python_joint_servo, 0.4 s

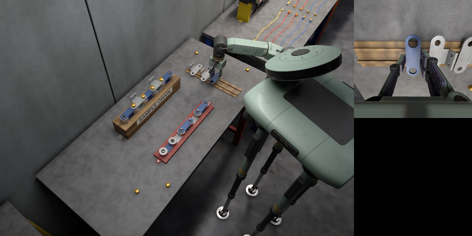R joints 73 102 -76 121 -73 96 -58, 614 -76 50, 0 -1 -100, 95 30 0, 35. Torso joints 597. Base. Camera -203 782 1259, 47 -33 -81, -58 -82 0
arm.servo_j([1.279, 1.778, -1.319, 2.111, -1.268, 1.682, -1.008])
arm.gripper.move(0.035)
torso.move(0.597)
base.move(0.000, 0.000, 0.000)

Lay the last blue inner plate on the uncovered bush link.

arm.servo_j([1.167, 1.872, -1.216, 2.191, -1.124, 1.676, -0.779])
arm.gripper.move(0.001)
